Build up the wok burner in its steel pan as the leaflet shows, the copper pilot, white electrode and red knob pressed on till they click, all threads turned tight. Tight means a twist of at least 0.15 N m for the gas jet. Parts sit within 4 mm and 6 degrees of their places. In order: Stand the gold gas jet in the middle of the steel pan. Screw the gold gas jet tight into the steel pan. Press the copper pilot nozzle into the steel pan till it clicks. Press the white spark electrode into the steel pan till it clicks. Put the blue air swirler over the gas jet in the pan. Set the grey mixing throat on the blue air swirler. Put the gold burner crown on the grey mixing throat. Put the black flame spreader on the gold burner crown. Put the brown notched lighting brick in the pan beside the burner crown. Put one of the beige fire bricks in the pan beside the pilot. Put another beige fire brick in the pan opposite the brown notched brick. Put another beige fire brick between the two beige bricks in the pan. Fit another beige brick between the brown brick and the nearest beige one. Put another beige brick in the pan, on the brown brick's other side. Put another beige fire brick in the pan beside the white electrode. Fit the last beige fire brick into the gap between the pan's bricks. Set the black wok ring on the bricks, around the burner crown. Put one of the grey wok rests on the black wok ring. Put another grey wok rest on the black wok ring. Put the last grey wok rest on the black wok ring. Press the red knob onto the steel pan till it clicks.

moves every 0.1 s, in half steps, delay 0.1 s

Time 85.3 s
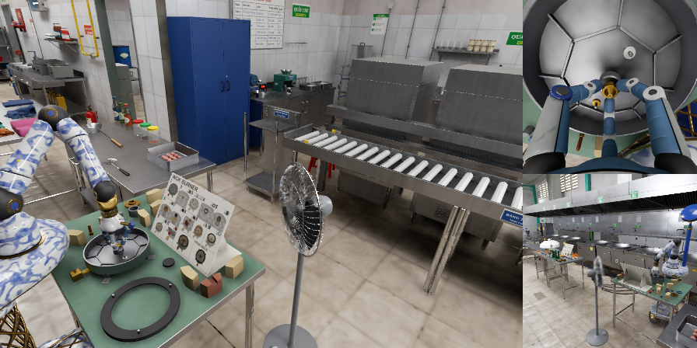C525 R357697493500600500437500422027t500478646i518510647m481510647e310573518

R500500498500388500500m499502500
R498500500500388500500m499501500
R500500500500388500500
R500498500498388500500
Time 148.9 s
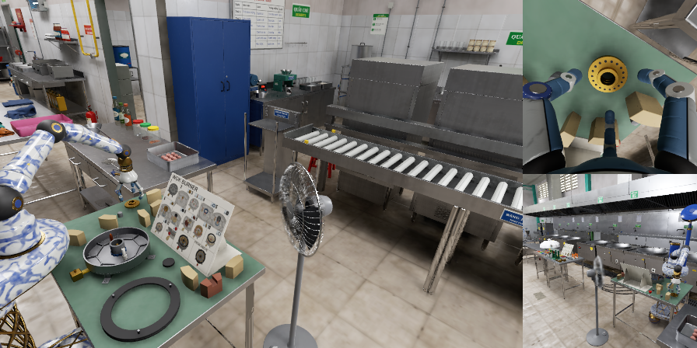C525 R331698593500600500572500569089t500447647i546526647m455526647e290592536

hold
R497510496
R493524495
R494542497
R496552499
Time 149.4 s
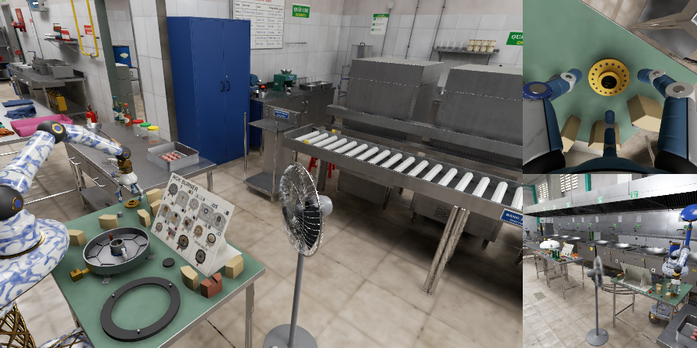C525 R330701592500600500572500569089t500447647i546526647m455526647e290593537

R500544500
R500530498t500503500i498498500m502499500
R500514498t500505500i496497500m504498500
R502506498t500505500
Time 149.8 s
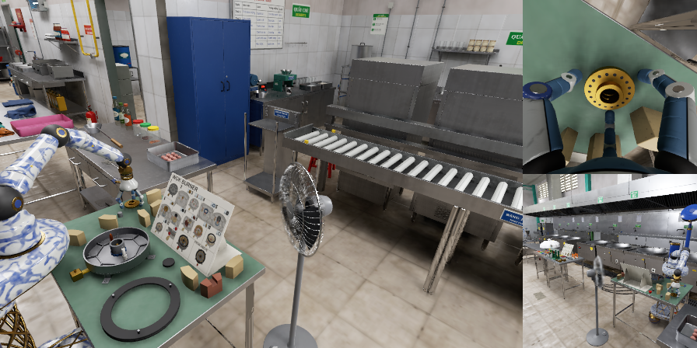C525 R329710592500600500572500569087t500449647i545526647m455526647e291598539

R502502500t500505500i496498500m504497500
Rt500505500i496498500m504497500
Rt500505500i496498500m504497500
Rt500505500i496498500m504498500
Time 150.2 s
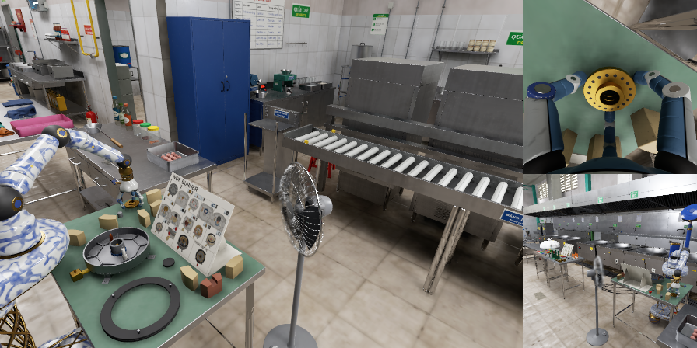C525 R330710592500600500572500569075t500455647i540523647m460523647e291599539

Rt500499500i496498500m505498500
Rt500499500i499500500m505498500
Rt500508498i491495498m509495498
Rt500518496i482489495m518490495
Rt500523494i474485491m525486491
hold
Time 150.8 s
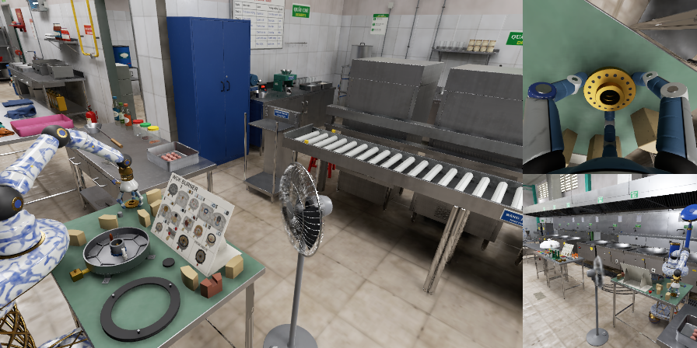C525 R330710592500600500572500569069t500457646i537521646m464521646e291599539

Ri475485492m524485492
hold
R500496500
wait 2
R500476498
R501452496
R504420483
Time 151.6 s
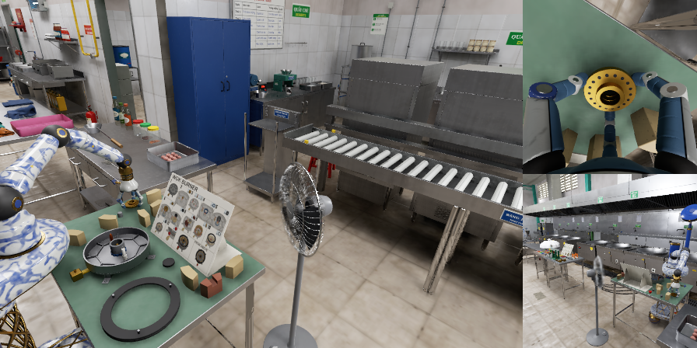C525 R330709592500600500572500569068t500458646i537521646m464521646e291598539

R508396469e485428462
R514398440
R521416414
R528448393
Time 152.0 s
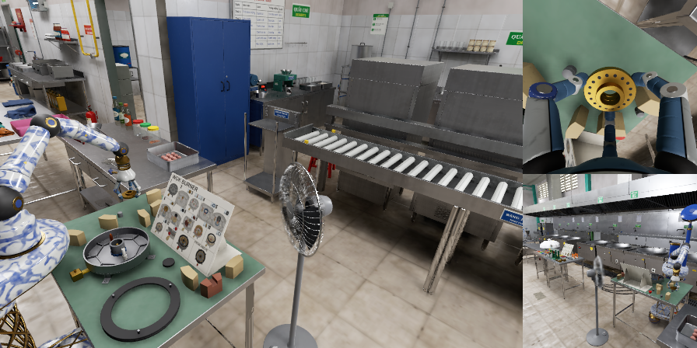C525 R331691585500600500572499569068t500458646i537521646m464521646e289583531

R530472381
R532488377
R532494377
R533498374e522460453
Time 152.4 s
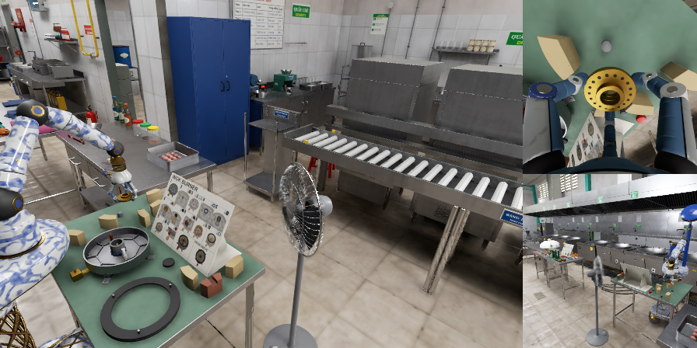C525 R338683562501600501572499569068t500458646i537521646m464521646e291569518

R531498375e524466454
R531498375e528468452
R531498375e531472449
R533498374e532476451
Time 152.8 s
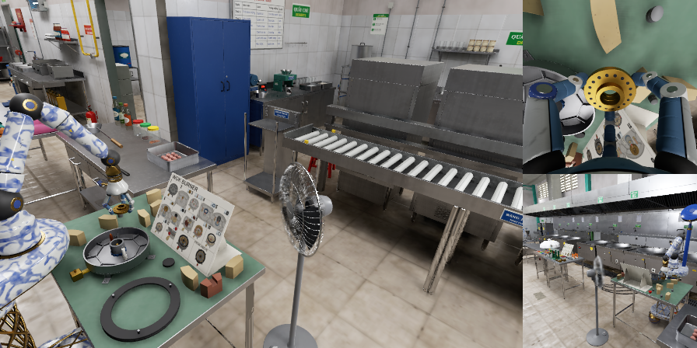C525 R345683536500600501572499569068t500458646i537521646m464521646e297560507

R532498377i476484492m524484492e534480451
R532498377e534484453
R532500379
R526500398
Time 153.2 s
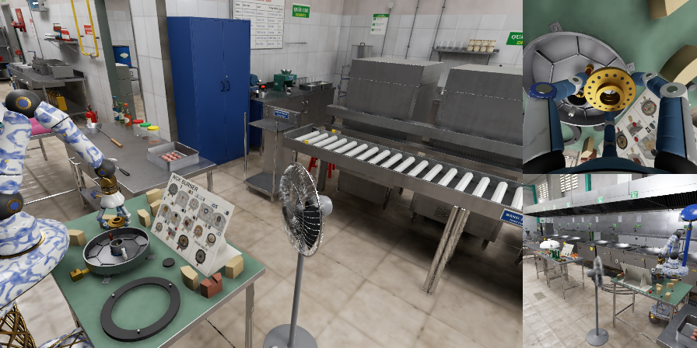C525 R351683510500600501572499569068t500458646i537521646m464520646e304555497

R519502421
R512512454
R507520481
R501516496
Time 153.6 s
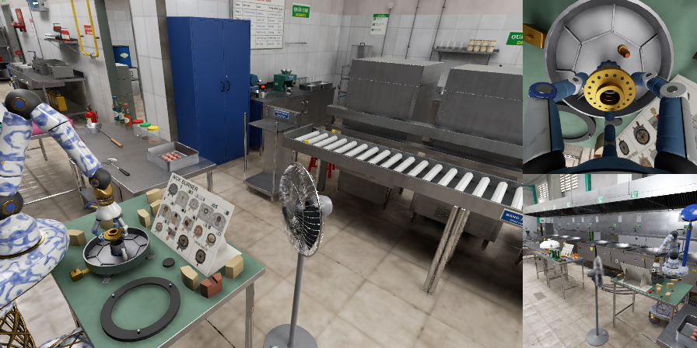C525 R356685493500600501572499569068t500458646i537521646m464520646e310554491

R500504498
hold
hold
hold
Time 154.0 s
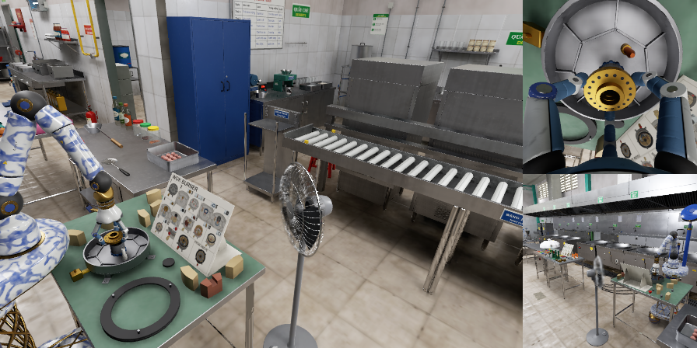C525 R356687492500600500572500569068t500458646i537521646m464520646e312555492

hold
R501506504
R503514506m523484491
R505514503
R506508499500500498500
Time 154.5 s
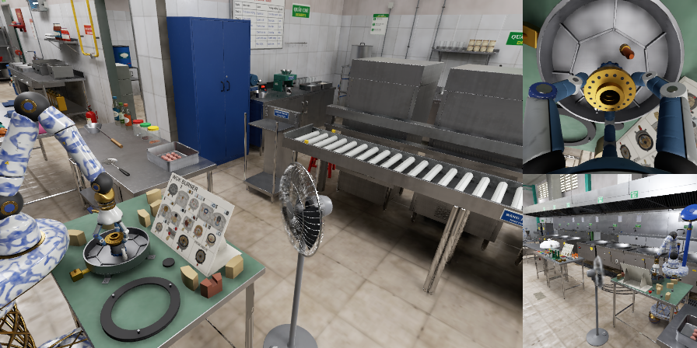C525 R356689493500600500572500569068t500458646i537521646m464520646e313556493

R506504497
R504504499
R502508500
R498510500
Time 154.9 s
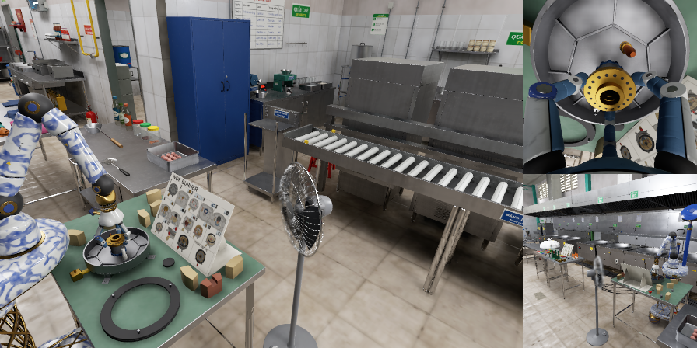C525 R357691493501600500572500569068t500458646i537521646m464520646e315558494

hold
R498500500
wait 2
Rt500511498i487492497m512491497
Rt500499500i500500501m501500500
Ri501500500m499500500
Rt500499500i501500500m499500500
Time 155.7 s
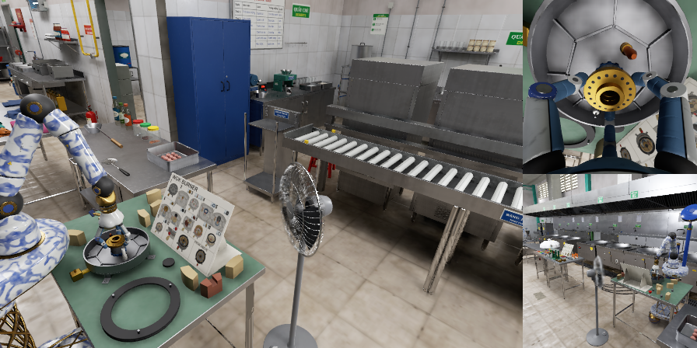C525 R357692493501600500572500569069t500457646i537521646m464521646e316558495

Rt500499500i501501500m499500500
Rt500498500i502501500m498501500
Rt500493500i506503500m494504500
Rt500495500i505503500
Ri503502500
Rm499501500
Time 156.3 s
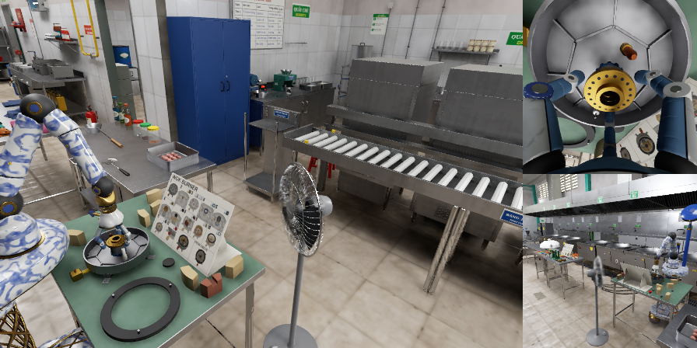C525 R357692493501600500572500569083t500450646i543524647m457524647e316558495

R500496500
R502480500
R510460499
R536450495
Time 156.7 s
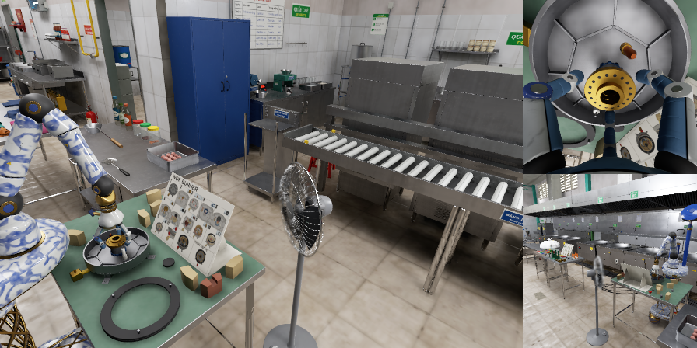C525 R357691493501600500572500569085t500450646i543525647m456525647e315557494

R565454489t500503500i498499500m502499500
R599472485t500509500i493496500m507496500
R618490480t500501500i498499500m501499500e566538523
R628498479t500506500i491495499m508495499e578550524
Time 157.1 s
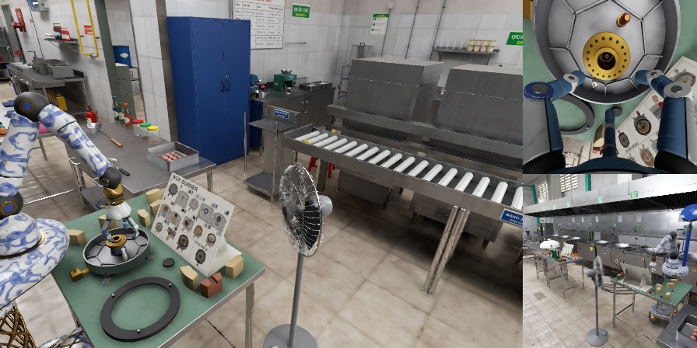C525 R370682491501600500572500569079t500453646i541524647m459524647e316557493

R628500479500500500500t500502500i498499500m502499500e583554515
R626510479t500505500i496498500m504498500e586560507
R619524482i496498500m504498500e587566502
R591552486t500511498i486492497m514492497e577568500
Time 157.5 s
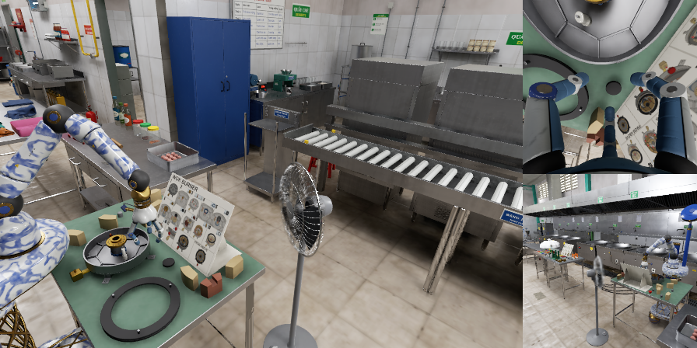C525 R393682487499600499572501569069t500457646i536521646m463521646e333569496

R559574490t500501500i499499500m501499500e564564499
R530570496t500499501m498501501e542548500
R510548499e522528501
R500524500
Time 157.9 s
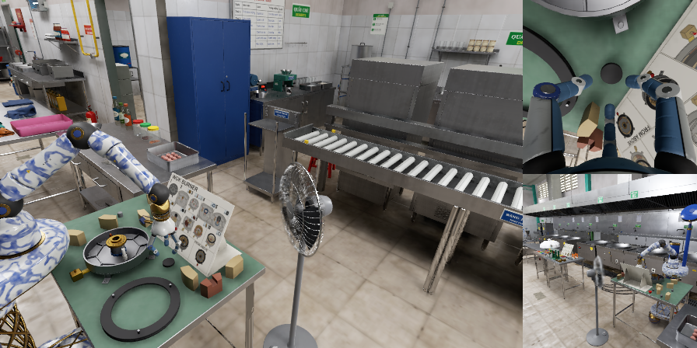C525 R410695485499600499572501569058t500462646i531518646m468518646e347582497

R498508500
hold
hold
R500500500
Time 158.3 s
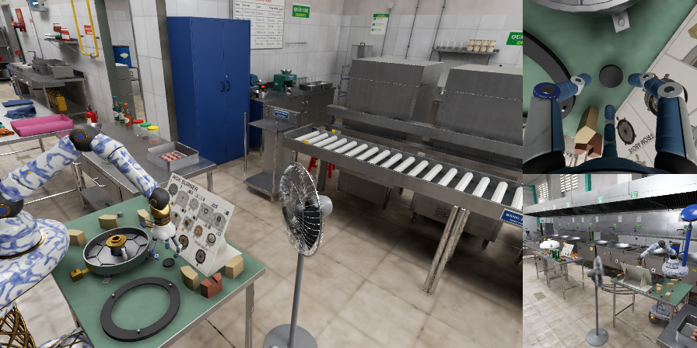C525 R410698485500600500572500569062t500461647i534519646m467519647e348584497

hold
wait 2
R500512502
R500526502
R500542502
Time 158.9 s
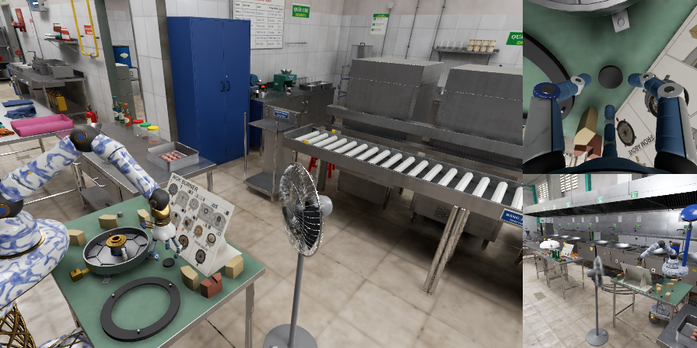C525 R410700485500600500572500569062t500461647i534519646m467519647e349584497

R500550502
R500544502
R500530500t500503500i498499500m503498500
R500514500t500506500i496498500m505497500
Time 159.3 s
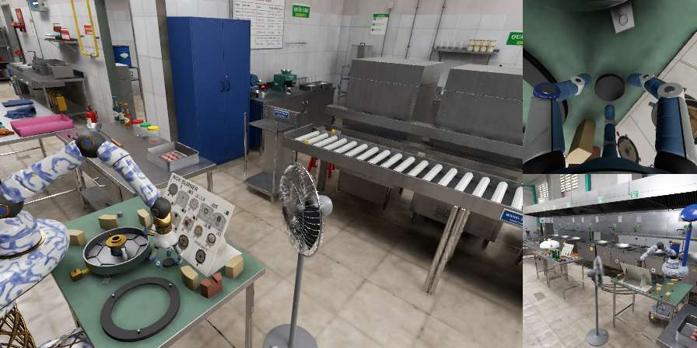C525 R411709485500600500572500569062t500461647i534519646m467519647e352590497

R500506500
Rt500506500i496498500m505497500
Rt500506500i496498500m505497500
Rt500506500i496498500m505497500
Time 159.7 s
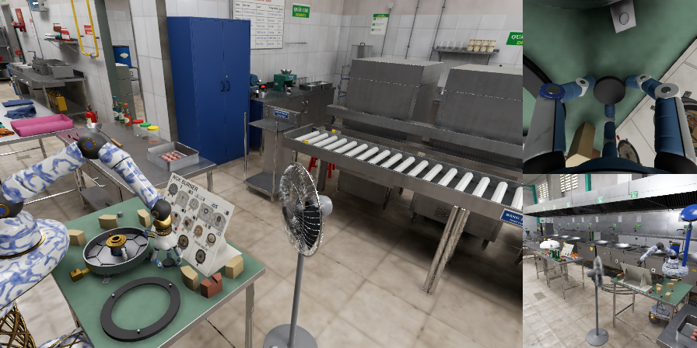C525 R411710485500600500572500569049t500468647i529517646m472516647e353591497

Rt500501500i496498500m505497500
Ri496498500m500500499
Rt500506498i496497499m505497498
Rt500511497i491495497m511494496
Rt500514495i487492494m516491494
Rm515491494
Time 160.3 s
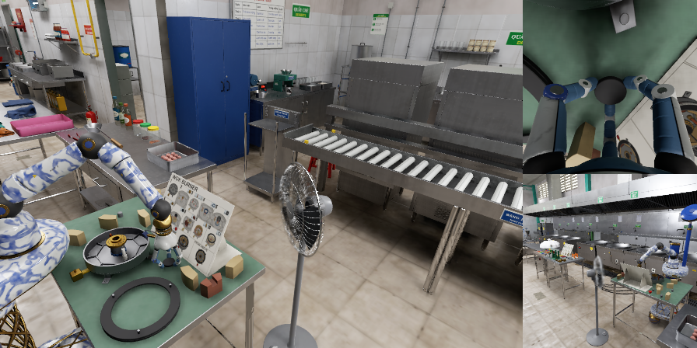C525 R411710485500600500572500569042t500472647i526515647m475515647e353591497

hold
R500496500i487492495
R500482500
R498460500
R488428502
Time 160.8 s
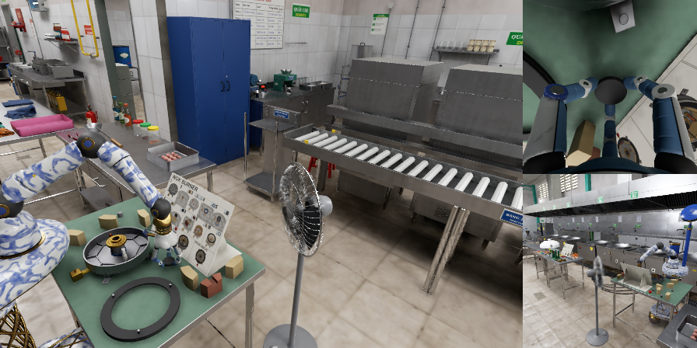C525 R411708485500600500572500569042t500472647i526515646m475515647e353590497

R478402503
R456394506
R435404511e422424503
R413424516e413428502
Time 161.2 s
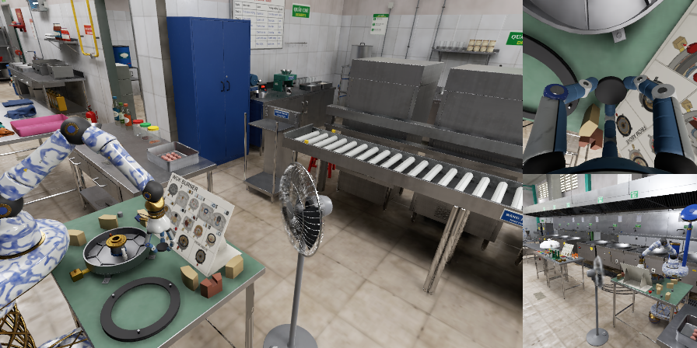C525 R404689486501600500572499569042t500472647i526515646m476515647e343577496

R397446518e413432496
R387470517e416440489
R379486518e417448485
R380496520e423458480
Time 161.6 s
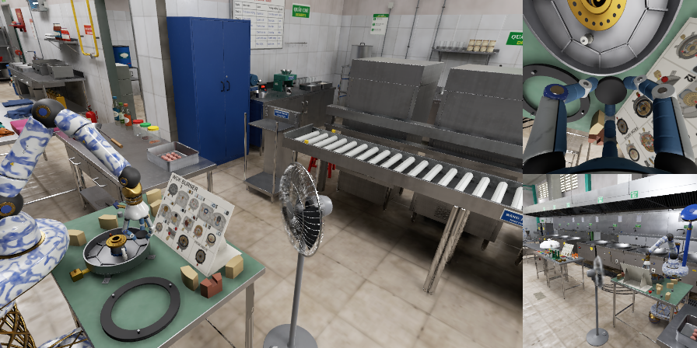C525 R383679489501600500572499569042t500472647i526515646m476515647e324562495

R386500520e428464475
R405502515e444474477
R429504512501500504500e463484483
R459514508
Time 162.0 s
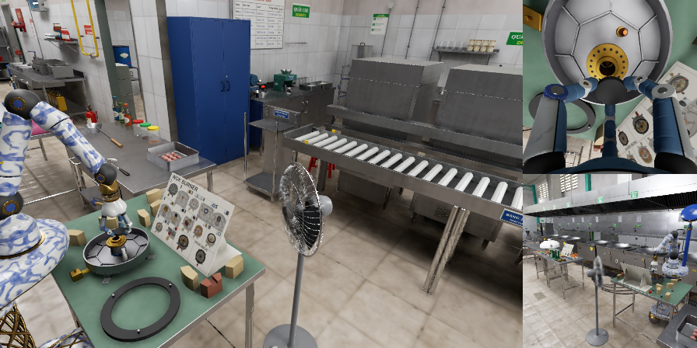C525 R361679493501600500572499569042t500472647i526515646m476515647e309554490

R484520504
R496516501
R500504498500500500500
hold
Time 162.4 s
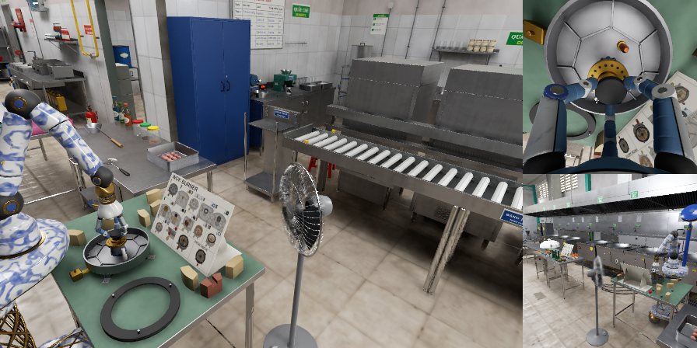C525 R357682493500600500572500569042t500472647i526515646m476515647e309554491

hold
R500500502
hold
Rt500511496i486493494m513490494
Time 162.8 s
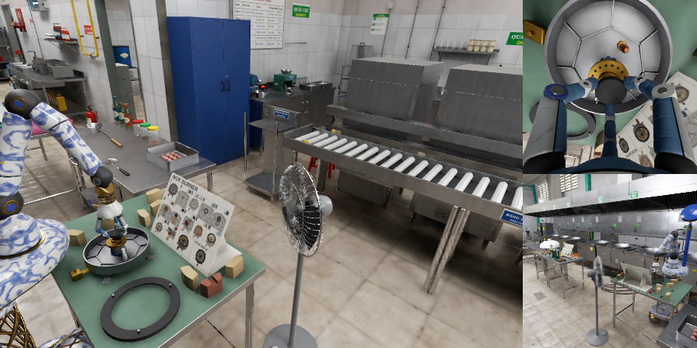C525 R357682494500600500572500569042t500472647i526515646m476515647e309554491

hold
hold
R495504497
R493510495
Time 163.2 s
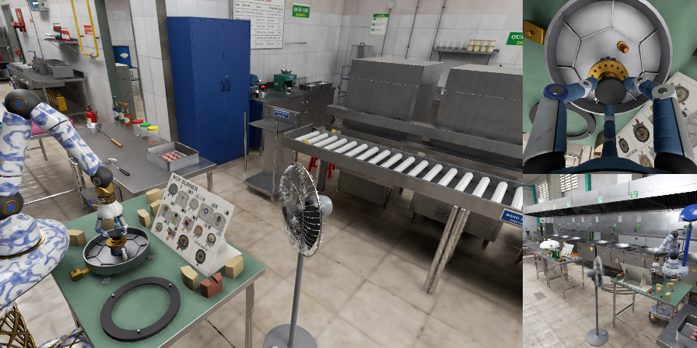C525 R357682494500600500572500569041t500472647i525516646m475514647e309554491

R495512495i488492495m515491494
R504510497
R506506499
R506506499
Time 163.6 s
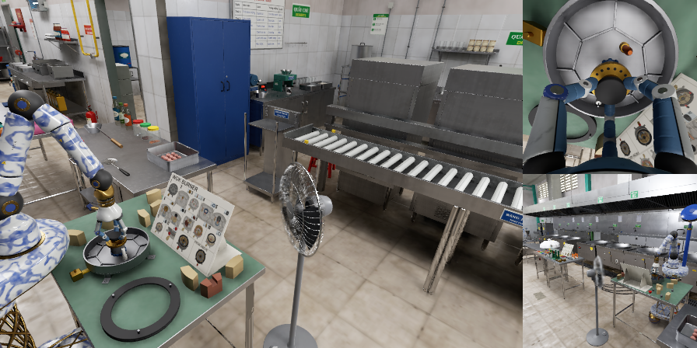C525 R357685493500600500572500569042t500472647i525515646m475514647e310555491

R502508500
R498508500
R496506501
hold
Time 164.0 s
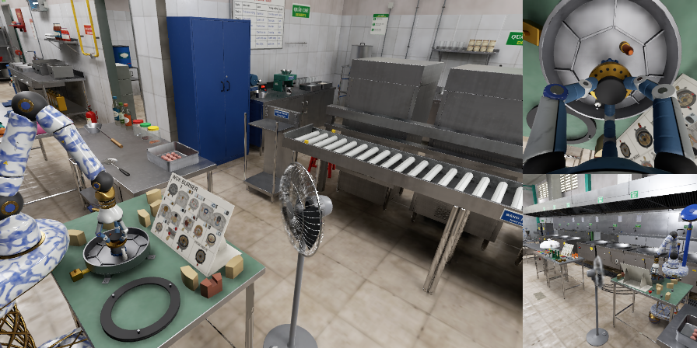C525 R357687493500600500572500569042t500472647i525515646m475514646e312556492

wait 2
Rt500506499i493496498m507495498
R500498500t500501500i499500500m501500500
Rt500499500i501500500m499500500
Rt500498500i501501500m499501500
Ri502501500m498501500
